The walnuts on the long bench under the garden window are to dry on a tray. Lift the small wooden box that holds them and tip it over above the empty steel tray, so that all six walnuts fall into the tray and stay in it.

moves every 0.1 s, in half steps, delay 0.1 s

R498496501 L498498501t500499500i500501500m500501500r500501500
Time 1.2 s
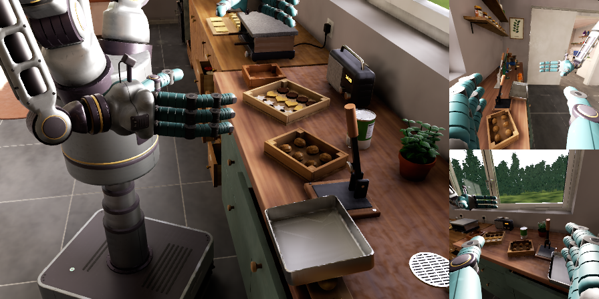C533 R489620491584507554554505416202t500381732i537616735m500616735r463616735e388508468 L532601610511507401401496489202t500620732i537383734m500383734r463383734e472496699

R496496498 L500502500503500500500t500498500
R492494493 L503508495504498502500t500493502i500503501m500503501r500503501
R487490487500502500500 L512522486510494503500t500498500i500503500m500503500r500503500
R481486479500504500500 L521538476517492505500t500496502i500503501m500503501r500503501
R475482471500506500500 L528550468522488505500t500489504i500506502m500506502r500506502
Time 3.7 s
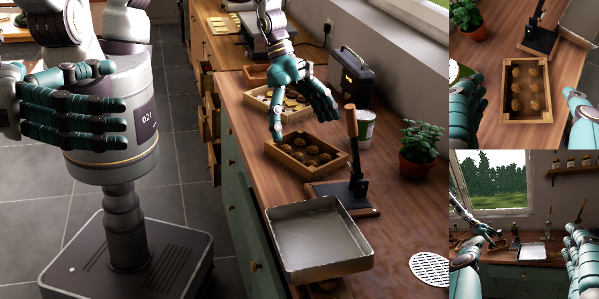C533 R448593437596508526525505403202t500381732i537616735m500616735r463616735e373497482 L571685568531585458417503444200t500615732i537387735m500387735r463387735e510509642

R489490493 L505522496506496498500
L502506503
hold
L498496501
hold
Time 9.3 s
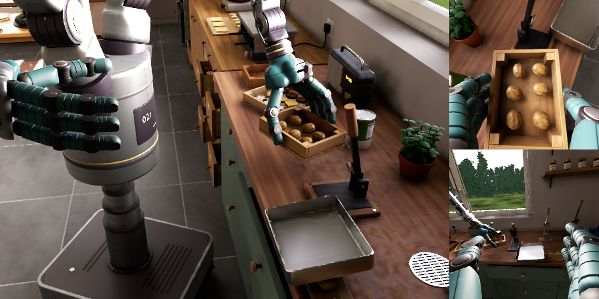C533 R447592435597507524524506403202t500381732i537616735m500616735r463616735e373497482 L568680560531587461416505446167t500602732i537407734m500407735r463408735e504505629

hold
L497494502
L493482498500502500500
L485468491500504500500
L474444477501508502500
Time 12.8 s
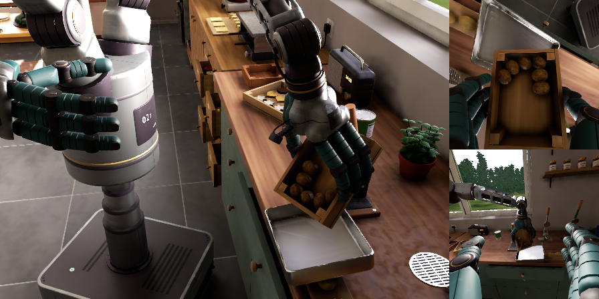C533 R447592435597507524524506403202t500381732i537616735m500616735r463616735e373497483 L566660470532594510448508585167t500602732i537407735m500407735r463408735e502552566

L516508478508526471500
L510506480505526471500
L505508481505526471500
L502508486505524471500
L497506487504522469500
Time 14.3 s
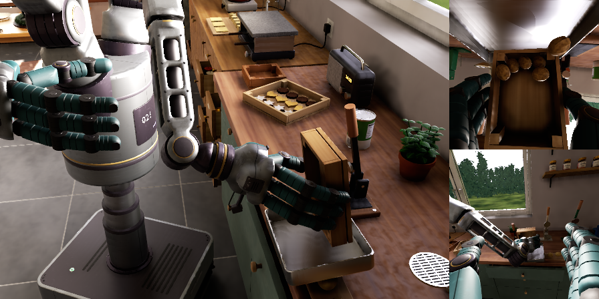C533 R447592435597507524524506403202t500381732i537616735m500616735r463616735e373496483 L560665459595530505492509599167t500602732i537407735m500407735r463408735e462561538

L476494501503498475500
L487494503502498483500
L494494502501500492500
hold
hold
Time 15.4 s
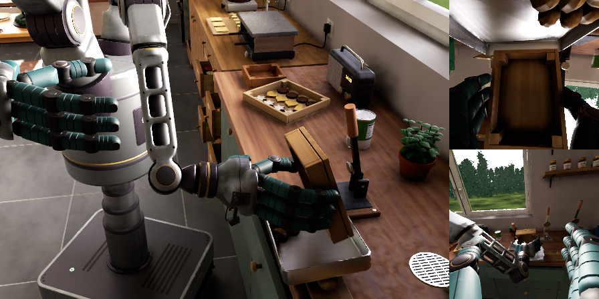C533 R447592435597507524524506403202t500381732i537616735m500616735r463616735e373496483 L556664458599514507492508599167t500602732i537407735m500407735r463408735e453574532

hold
L502484506500500503500
L506470508499500511500
L510448513496498521500
L514432517495494529500
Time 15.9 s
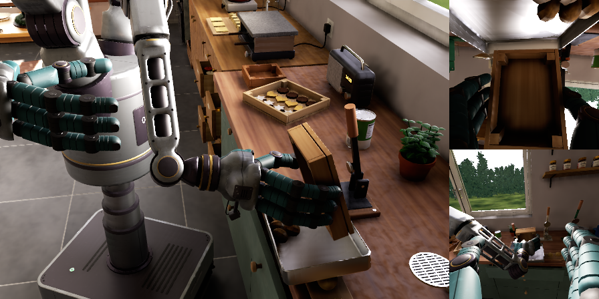C533 R447592435597507524524506403202t500381732i537616735m500616735r463616735e373496483 L557661459598519507492508599167t500602732i537407735m500407735r463408735e455570533

L513426526493490533500e542404543
L510428533492486535500
L507434538492484535500
L505438542492480532500
L501442547491478530500
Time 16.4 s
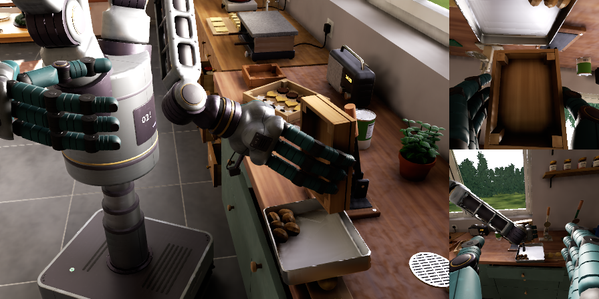C533 R447592435597507524524506403202t500381732i537616735m500616735r463616735e373497483 L559644467587548514479510597167t500602732i537407735m500407735r463408735e466543546

L500446551489478529500
L499450557488476527500
L496454559488476527500
L491456560487474526500
L490460561487474526500
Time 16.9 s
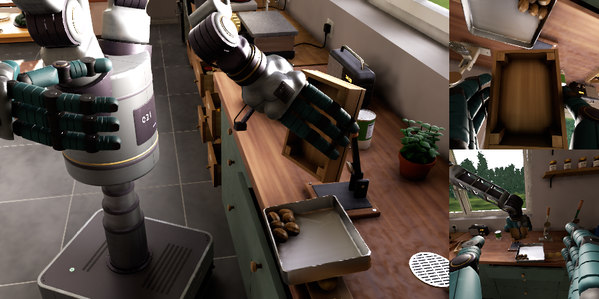C533 R447592435597507524524506403202t500381732i537616735m500616735r463616735e373497483 L559633481567570522458512590167t500602732i537407735m500407735r463408735e478528562

L490464561487474526500
L491464563486474524500
L490468561486474524500e528476549
L488472563486472524500
L489474560485472522500
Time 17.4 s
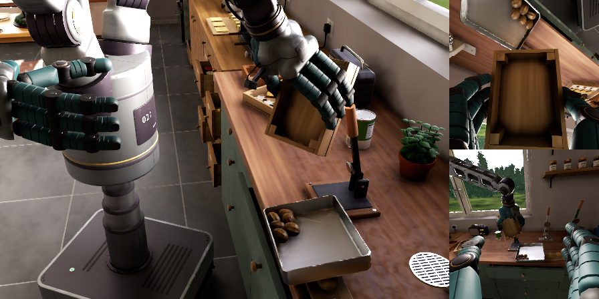C533 R447592435597507525524506403202t500381732i537616735m500616735r463616735e373497483 L555625498545586524436512576167t500602732i537407735m500407735r463408735e487517579

L490476561483472521500
L493478562483474521500
L495480562482474519500
L497482564481472518500
L498482562479472519500e517478573
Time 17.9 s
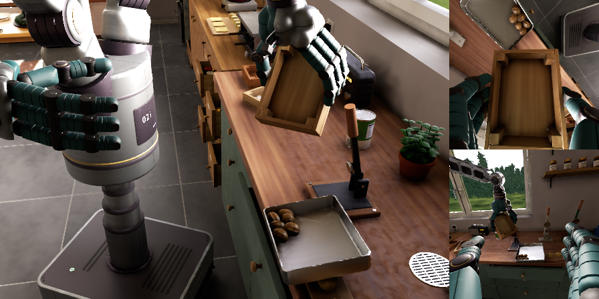C533 R447592435597507525524506403202t500381732i537616735m500616735r463616735e373497483 L553621512526595517419511558167t500602732i537407735m500407735r463408735e494508599

L500482561478472517500
L503484562478472514500
L504488563478472514500
L504492563477474513500
L504498560477474510500
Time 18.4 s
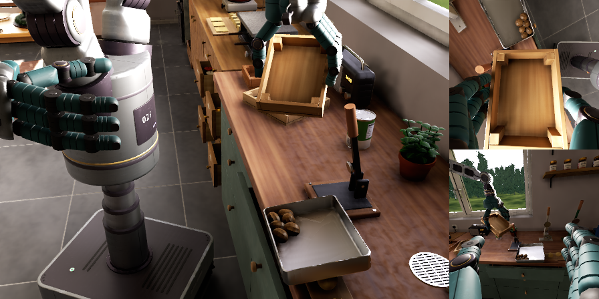C533 R447592435597507525524506403202t500381732i537616735m500616735r463616735e373497482 L553618527511599501406510533167t500602732i537407735m500407735r463408735e496500623

L505504558477472510500
L506512556476472509500e503494579
L510520555477472506500e511504585
L512532554478472504500e510510581
L514544553478472504500e511514573
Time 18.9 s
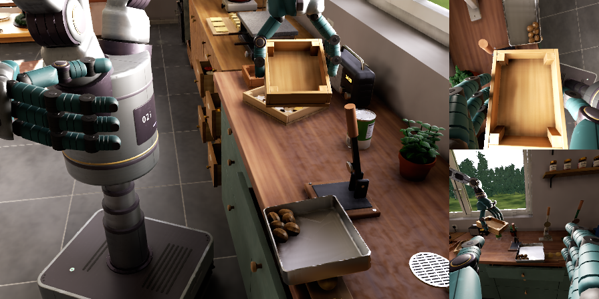C533 R447592435597507525524506403202t500381732i537616735m500616735r463616735e373497482 L556623543507598479400508503167t500602732i537407735m500407735r463408735e495496648

L513558549478472502500e513516561
L516568546480472500500e518520552
L517580540482474499500e524524537
L518586536486476498500
L519592531488476497500
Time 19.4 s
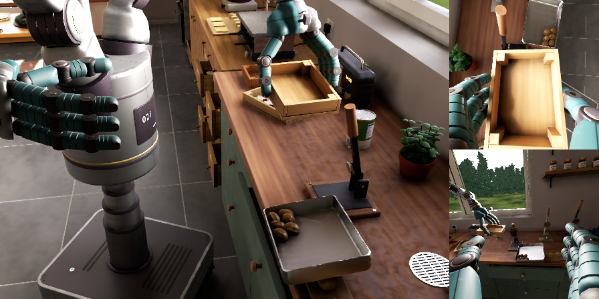C533 R447592435597507524524506403202t500381732i537616735m500616735r463616735e373497482 L561642554514592464403506475167t500602732i537407735m500407735r463408735e497499664

L519594528489478496500
L518596526491480495500
L520598525492480496500
L519598521493482495500
L519596518496484495500e518518364
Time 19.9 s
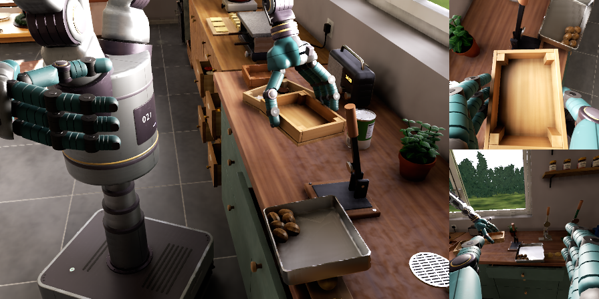C533 R447592435597507524524506403202t500381732i537616735m500616735r463616735e373497482 L567669560524588458410504456167t500602732i537407735m500407735r463408735e505505656

L519596518498484494500e520530357
L520596520499484493500e525544363
L519590518501486494500e526552378
L516582513501488494500e525558396
L510560510502492496500e518548422
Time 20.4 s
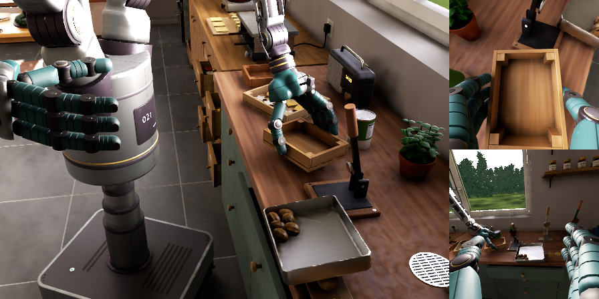C533 R447592435597507524524506403202t500381732i537616735m500616735r463616735e373497482 L573696564532585458417503445167t500602732i537407735m500407735r463408735e514516629

L505538506
L500520503503498498500
L498512501
hold
hold
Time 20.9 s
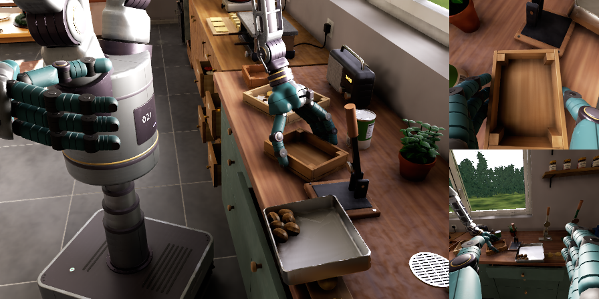C533 R447592435597507524524506403202t500381732i537616735m500616735r463616735e373497482 L574704564534585459418505442167t500602732i537407735m500407735r463408735e517524618

hold
hold
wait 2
L498498501497500500500
hold
hold
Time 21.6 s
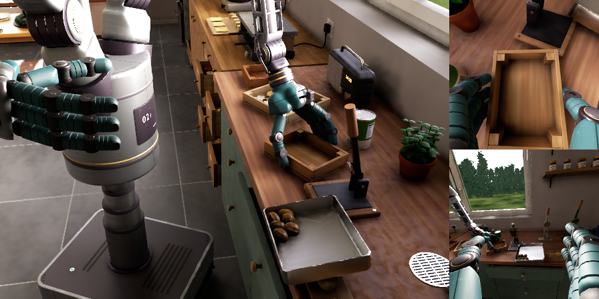C533 R447592435597507524524506403202t500381732i537616735m500616735r463616735e373497482 L574705564535585460419506442167t500602732i537407735m500407735r463408735e517524616

Lt500482503i500512501m500511501r500509501
Lt500493502i500504501m500504501r500503501
L498496501t500501500i500499500m500499500r500499500
L500494503t500501500i500499500m500499500r500499500
L498492504t500501500i500498500m500498500r500499500
L498490504t500502500i500498500m500498500r500498500
L498482501t500504500i500494500m500494500r500494500
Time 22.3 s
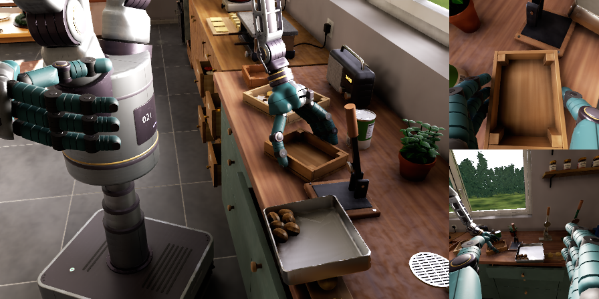C533 R447592435597507524524506403202t500381732i537616735m500616735r463616735e373497482 L574704564535585459419505442171t500604732i537405735m500405735r463406735e517524617

L497472502t500507500i500489500m500489500r500488500
L494450502t500511500i500485500m500489500r500484500
L488430501t500510501i500491501m500486500r500492501
L479412499t500507500i500491500m500490500r500492500e457436542
L469404499t500502501m500494500r500494500
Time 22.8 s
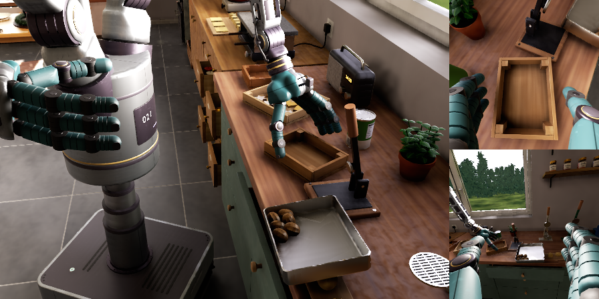C533 R447592435597507524524506403202t500381732i537616735m500616735r463616735e373497482 L573694564535584459419505442198t500616732i537389735m500390735r463389735e512516621

L459406497t500501500
L456418496
L463442496501502502500e453458514
L476464499
L487484500
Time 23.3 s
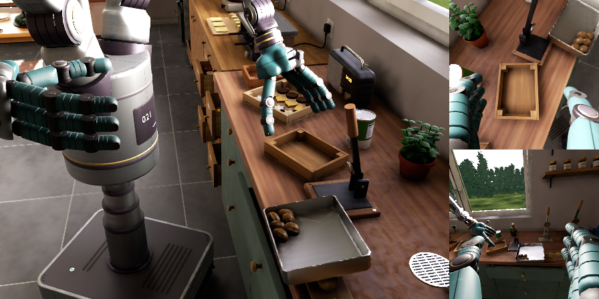C533 R447592435597507524524506403202t500381732i537616735m500616735r463616735e373497482 L562671563535584459418506442202t500619732i537383735m500384735r463383735e495498628

hold
L498498504
hold
L497496502
hold
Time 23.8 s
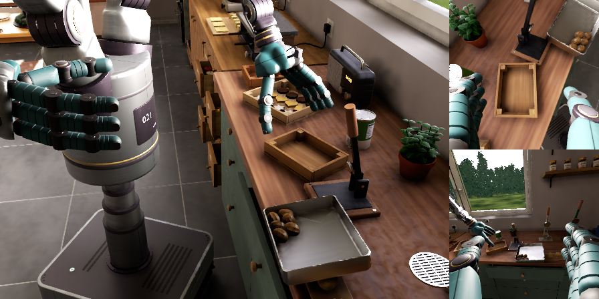C533 R447592435597507524524506403202t500381732i537616735m500616735r463616735e373497482 L561670563534585459418505442202t500619732i537383735m500384735r463383735e493497630

L498496501
hold
hold
hold
hold
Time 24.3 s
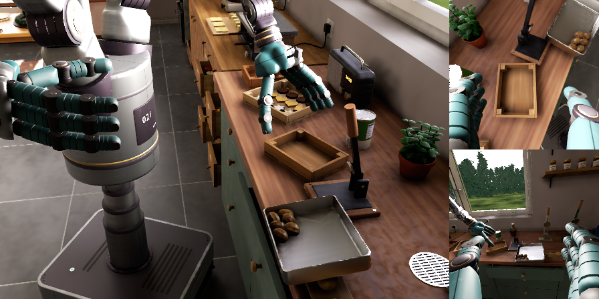C533 R447592435597507524524506403202t500381732i537616735m500616735r463616735e373497482 L561670562534585459418505443202t500619732i537383735m500384735r463383735e493496630

hold
hold
hold
hold
hold
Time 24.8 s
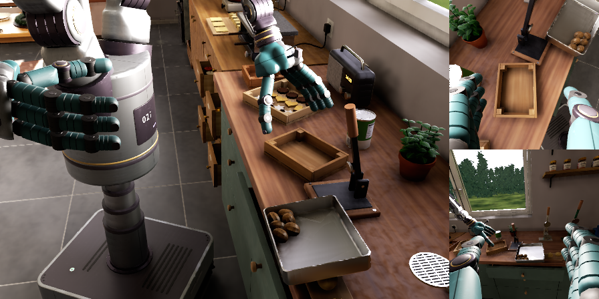C533 R447592435597507524524506403202t500381732i537616735m500616735r463616735e373497482 L561670562534585459418505443202t500619732i537383735m500384735r463383735e493496630

done
